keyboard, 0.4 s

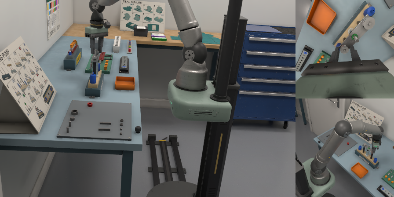R -226 427 1665, 0 100 0, -68 0 -73, 35. Base. Camera 598, 3 37 93, 100 -7 0

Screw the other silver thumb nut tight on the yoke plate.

> d1 e22 x35
